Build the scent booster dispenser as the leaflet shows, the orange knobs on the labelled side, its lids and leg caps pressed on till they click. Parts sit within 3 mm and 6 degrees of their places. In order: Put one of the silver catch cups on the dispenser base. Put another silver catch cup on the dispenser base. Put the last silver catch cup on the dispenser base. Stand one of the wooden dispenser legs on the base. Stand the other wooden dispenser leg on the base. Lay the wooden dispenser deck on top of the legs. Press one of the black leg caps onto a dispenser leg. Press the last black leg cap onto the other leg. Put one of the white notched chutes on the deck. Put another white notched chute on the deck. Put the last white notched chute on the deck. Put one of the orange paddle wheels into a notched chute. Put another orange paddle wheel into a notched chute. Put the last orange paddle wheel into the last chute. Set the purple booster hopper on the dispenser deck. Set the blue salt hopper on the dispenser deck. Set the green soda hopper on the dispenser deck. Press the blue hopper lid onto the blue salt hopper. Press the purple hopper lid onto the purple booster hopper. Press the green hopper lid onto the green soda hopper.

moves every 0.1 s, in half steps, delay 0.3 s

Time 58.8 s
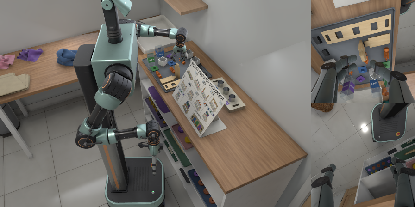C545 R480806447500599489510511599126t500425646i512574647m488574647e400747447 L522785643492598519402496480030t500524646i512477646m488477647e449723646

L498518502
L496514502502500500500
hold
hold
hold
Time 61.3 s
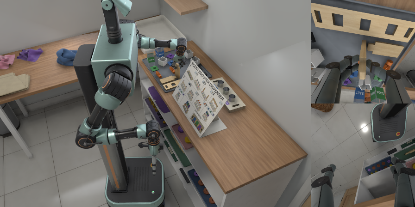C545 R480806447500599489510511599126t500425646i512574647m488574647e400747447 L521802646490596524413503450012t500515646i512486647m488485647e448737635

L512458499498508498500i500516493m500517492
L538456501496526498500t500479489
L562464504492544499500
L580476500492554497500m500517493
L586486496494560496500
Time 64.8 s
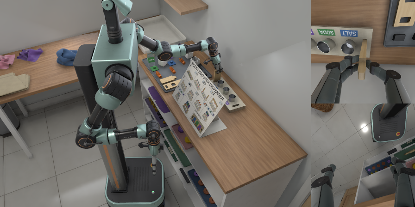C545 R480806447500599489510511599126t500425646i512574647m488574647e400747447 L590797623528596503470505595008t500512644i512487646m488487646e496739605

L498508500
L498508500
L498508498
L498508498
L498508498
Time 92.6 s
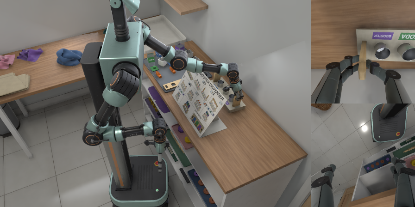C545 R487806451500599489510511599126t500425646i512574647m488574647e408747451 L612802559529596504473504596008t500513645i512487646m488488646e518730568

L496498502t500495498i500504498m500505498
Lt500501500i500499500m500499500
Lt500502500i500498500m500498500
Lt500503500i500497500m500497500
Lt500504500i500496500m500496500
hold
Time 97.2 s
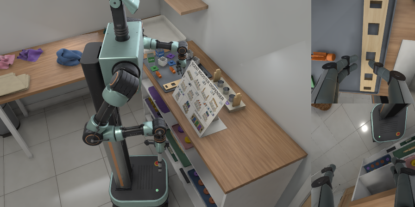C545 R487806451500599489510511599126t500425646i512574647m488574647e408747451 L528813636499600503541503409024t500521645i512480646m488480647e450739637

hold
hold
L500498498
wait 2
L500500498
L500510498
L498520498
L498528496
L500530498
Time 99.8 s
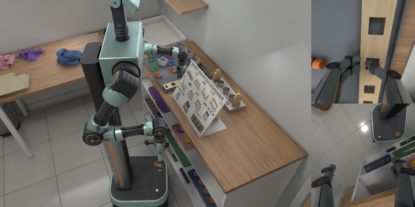C545 R487806451500599489510511599126t500425646i512574647m488574647e408747451 L528822636499600503541503409008t500513645i512487646m488487646e451744631

L552390500503524490500
L566396495505534490500
L580404492507540489500
L591414485507544489500
L593422481507546489500
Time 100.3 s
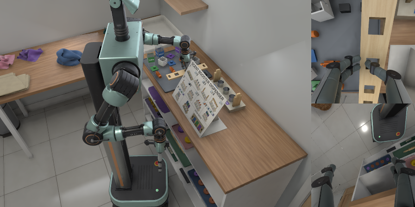C545 R487806451500599489510511599126t500425646i512574647m488574647e408747451 L537798637506600505529503404008t500513645i512487646m488487646e455733642

L588426476507546489500
L576432474507540491500
L557446478506532494500
L537458481504522496500
L517476489504512498500
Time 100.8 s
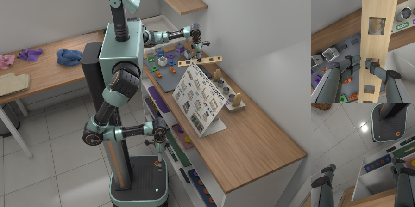C545 R487806451500599489510511599126t500425646i512574647m488574647e408747451 L560776634518598506489508401008t500513644i512487646m488487646e473737636

hold
hold
hold
hold
R498510498e502512500 L498508498e500510502
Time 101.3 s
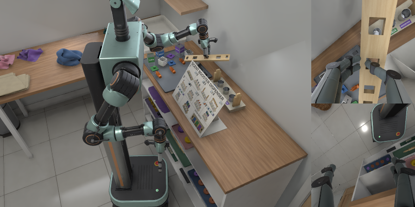C545 R487806451500599489510511599126t500425646i512574647m488574647e408747451 L570768630522597506472512405008t500513644i512487646m488487646e483739629

R498526498e500528500 L498524498e500526502
R498540498e500542500 L498538498e500540502
R500546500e500544502 L498542498e500544500
R498546500e500544502 L498542498e498542500
R498534498e500540498 L498532498e500538502
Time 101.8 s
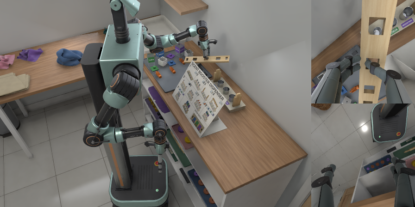C545 R487810451500599489510511599126t500425646i512574647m488574647e408750451 L570772630522597506472512405008t500513644i512487646m488487646e483741629

R498518498e500526498 L496516498e500522504
hold
L498496500
hold
hold
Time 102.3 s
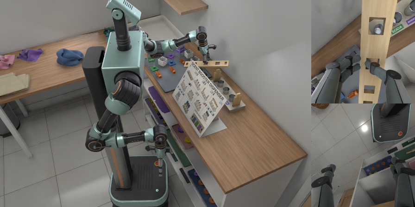C545 R487819451500599489510511599126t500425646i512574647m488574647e408760451 L570780630522597506472512405008t500513644i512487646m488487646e483752630

L519496487500510498500
L540494473504524496500
R498500498 L565490455506538496500
L580486440510548497500
L591480421512556497500
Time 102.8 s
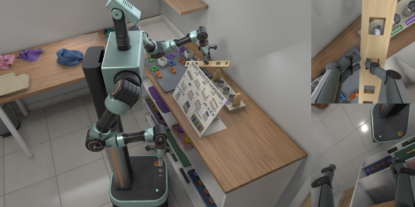C545 R487819451500599489510511599126t500425646i512574647m488574647e408760451 L573780629523597505468513406008t500513644i512487646m488487646e484752628

L590478411512560501500
L586484410511560507500
L576494414509556513500
L555510430507546518500
L536522445505536520500
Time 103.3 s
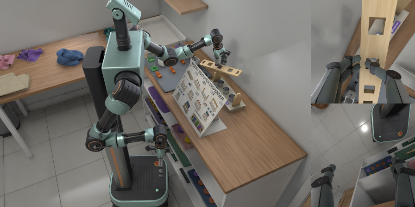C545 R487819451500599489510511599126t500425646i512574647m488574647e408760451 L595777611525597502428519433008t500513644i512487646m488487646e505752607

L517528457504528522500
L507526461501524520500
L500526476501516512500
L497524490
L496516500
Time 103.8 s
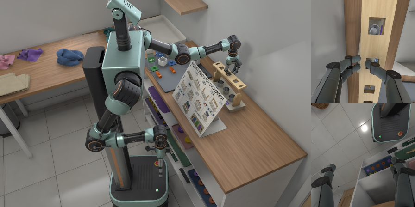C545 R487819451500599489510511599126t500425646i512574647m488574647e408760451 L607782595507600500407506464008t500513644i512487646m488487646e523736590

Lt500480490i500516493m500518492
hold
hold
hold
hold
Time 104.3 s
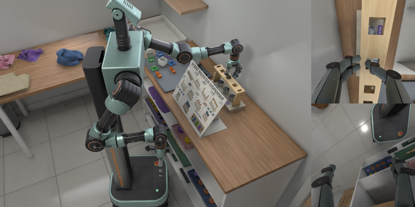C545 R487819451500599489510511599126t500425646i512574647m488574647e408759451 L607787593503600500405503468008t500513645i512487646m488487646e525732587

L496496500
L494496500
hold
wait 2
L498498500
L498504500
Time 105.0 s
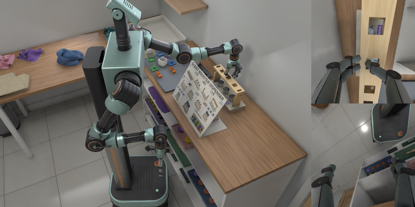C545 R487819451500599489510511599126t500425646i512574647m488574647e408760451 L607787593503600500405503468008t500513645i512487646m488487646e525733587

L498508500
L496508500
L496508500
L498508500
L498508500
L498508498
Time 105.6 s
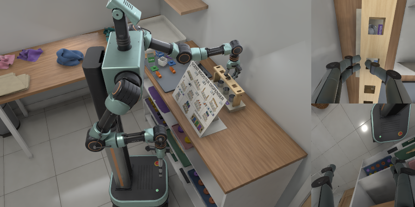C545 R487819451500599489510511599126t500425646i512574647m488574647e408760451 L607789593503600500405503468008t500513645i512487646m488487646e525733587

L496510498502500500500
L496508500
L498508500
L498508500
L498508500
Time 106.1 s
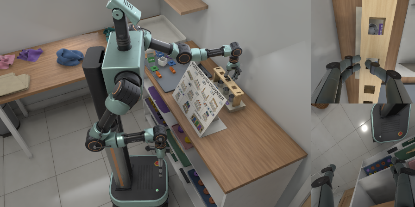C545 R487819451500599489510511599126t500425646i512574647m488574647e408760451 L607792593503600501405504468008t500513645i512487646m488487646e525733587

L496508500
L498508498
L496510498
L496506500
hold
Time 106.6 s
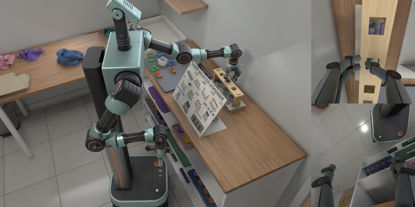C545 R487819451500599489510511599126t500425646i512574647m488574647e408760451 L607796593503600501405504468008t500513645i512487646m488487646e525733587

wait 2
L498498500t500490496i500509497m500509497
Lt500499500i500501500m500501500
Lt500501500i500498500m500499500
L496498500t500502500i500497500m500497500
Lt500503500i500496500m500496500
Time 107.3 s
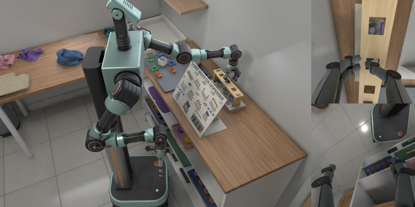C545 R487819451500599489510511599126t500425646i512574647m488574647e408760451 L607796593504600501405504468008t500513645i512487646m488487646e525733587

Lt500504500i500496500m500496500
Li500498500m500496500
L498496500t500503500i500498500
L498494500t500502500
L496478504t500502500
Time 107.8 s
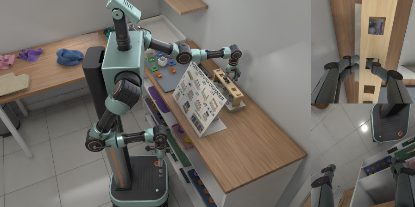C545 R487819451500599489510511599126t500425646i512574647m488574647e408760451 L607796593503600501405504468017t500517645i512483646m488483647e525733587

L491464513500498498500
L479468546496494498500
L470478578494490496500t500505500i500495500m500496500
L463470599493486488500t500506500i500494500m500495500
L459454603495486482500m500495500
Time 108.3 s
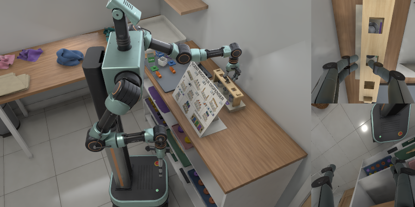C545 R487819451500599489510511599126t500425646i512574647m488574647e408760451 L606792595504600501406504467022t500520645i512481646m488480647e523736590

L449444596497490482500
L440446585499496486500
L434484579502500494500
L434528581504504504500
L443568574503504512500
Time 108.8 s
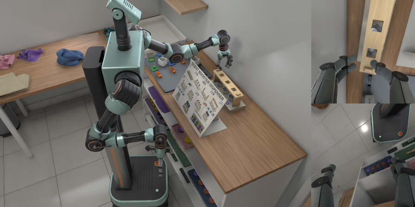C545 R487819451500599489510511599126t500425646i512574647m488574647e408760451 L597783618515599498410513458033t500526645i512476646m488476647e512745607

L455588565501502516500
L456594561501500518500
L454590557503500516500
L462574551503502510500
L473558540502502506500
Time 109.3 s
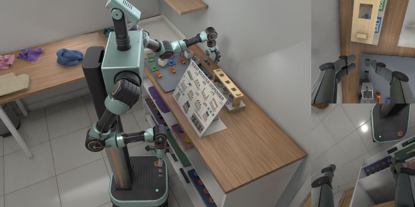C545 R487819451500599489510511599126t500425646i512574647m488574647e408760451 L581792638511599499409510460034t500526645i512475646m488475647e498748622

L486540523
L494528506
L500512498
L500502498
hold
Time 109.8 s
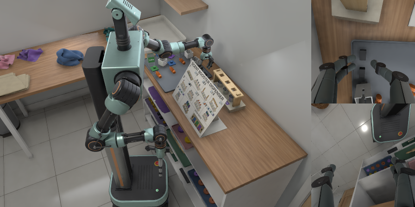C545 R487819451500599489510511599126t500425646i512574647m488574647e408760451 L573811650502600500408502461034t500526645i512475646m488475647e497748623

hold
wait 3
L500498498
hold
hold
L498496498
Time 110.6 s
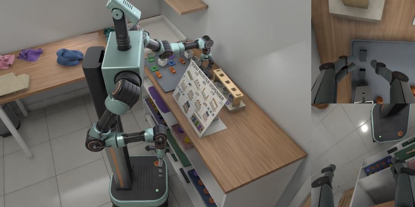C545 R487819451500599489510511599126t500425646i512574647m488574647e408760451 L573813650502600501408502461034t500526645i512475646m488475647e497748623

hold
L498502498
L498514498
L498524498502498500500
L500528500
L500526500
L500522498
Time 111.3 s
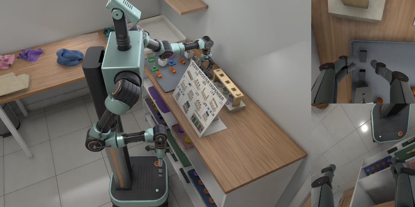C545 R487819451500599489510511599126t500425646i512574647m488574647e408760451 L573815650502600501408502461034t500526645i512475646m488475647e497748622

L498518498t500496500i500504500m500506499
L498512500
L498506500t500496500i500504500m500505500
Lt500496500i500504500m500504500
Lt500496500i500504500m500504500
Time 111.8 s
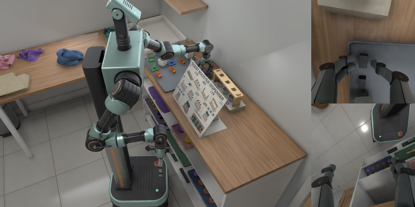C545 R487819451500599489510511599126t500425646i512574647m488574647e408760451 L573822650502600501409502460031t500525645i512477646m488477647e500748620

Lt500496500i500504500m500505500
Lt500496500i500504500m500504500
Lt500496500i500504500m500504500
Lt500501500i500501500m500499500
Lt500490496i500507497m500508497
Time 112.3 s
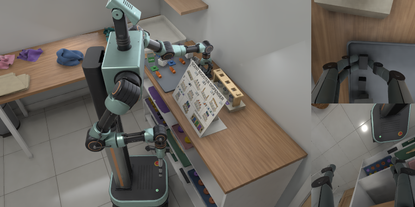C545 R487819451500599489510511599126t500425646i512574647m488574647e408760451 L573823650502600501408503460020t500519645i512482646m488483646e500748620

Lt500480491i500514494m500515494
Lt500474487i500519492m500521491
hold
L498498498
hold
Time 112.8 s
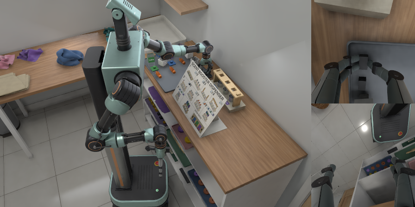C545 R487819451500599489510511599126t500425646i512574647m488574647e408760451 L573823650502600501409503460015t500517645i512484646m488485646e500748620

Li500519492
L500486498500502500500
L502466496500504500500
L507448489500518500500
L518440477500538500500
L528432466500554500500
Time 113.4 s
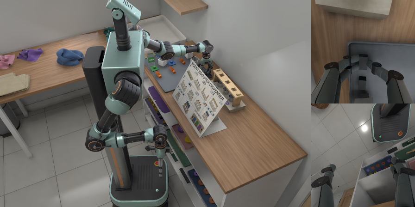C545 R487819451500599489510511599126t500425646i512574647m488574647e408760451 L574821650502600501408503461015t500516644i512484646m488485646e500748620

L533420460500564500500
L531416460500566500500
L527416460500568498500
L523426460502566498500
L521436462502566500500
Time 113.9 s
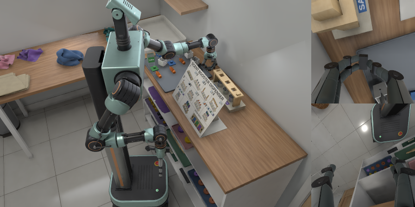C545 R487819451500599489510511599126t500425646i512574647m488574647e408760451 L580804643503600501400503502015t500516644i512484646m488485646e502747619

L519454465502566500500
L521468462502566500500
L519480463502566500500
L519482463502568500500
L512484465502564500500
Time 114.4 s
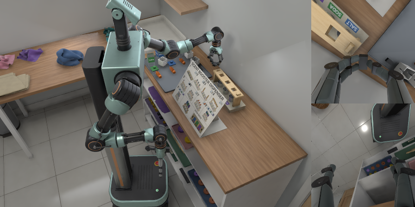C545 R487819451500599489510511599126t500425646i512574647m488574647e408760451 L587788633504600500419503559015t500516644i512484646m488485646e508744616

L506480466502560502500
L500490474502544504500
L499510488500522502500
L498518496
L496510500500500500500
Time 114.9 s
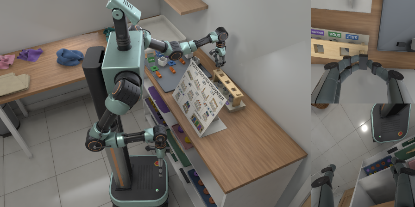C545 R487819451500599489510511599126t500425646i512574647m488574647e408760451 L591784624502600500467501595015t500516644i512484646m488485646e513742609

hold
hold
hold
L498500500
L498504500500500498500
L498506500500500496500
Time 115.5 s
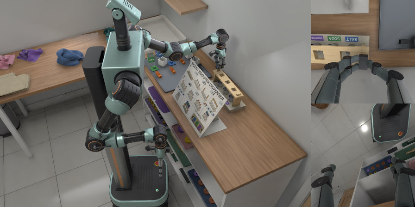C545 R487819451500599489510511599126t500425646i512574647m488574647e408760451 L591786623502600499470501595015t500516644i512484646m488485646e513743608

L498508500
L498508500t500477489m500521490
L498508500
L498508498
L498508498
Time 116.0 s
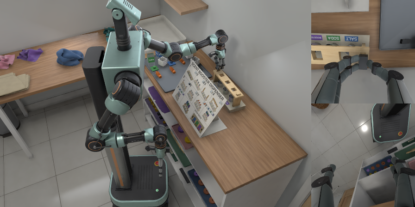C545 R487819451500599489510511599126t500425646i512574647m488574647e408760451 L591788623504600499470502595015t500516644i512484646m488485646e512744609

L498508498
L498508500
L498506500
L498508498
L498506498
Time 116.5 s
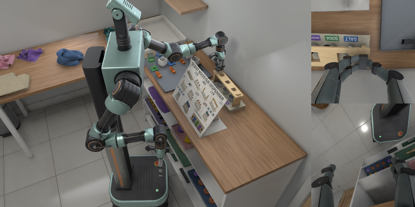C545 R487819451500599489510511599126t500425646i512574647m488574647e408760451 L591791623504600499470502595015t500516644i512484646m488485646e511744608

hold
hold
hold
L498504500
L498508500
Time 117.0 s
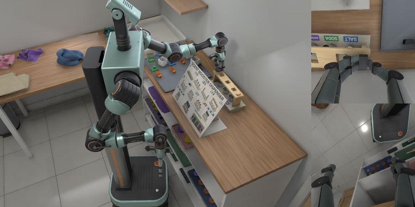C545 R487819451500599489510511599126t500425646i512574647m488574647e408760451 L591792623504600499470502595014t500516644i512484646m488485646e511745608

L496512500
L496516500
L496520500
L498524500
L498524500
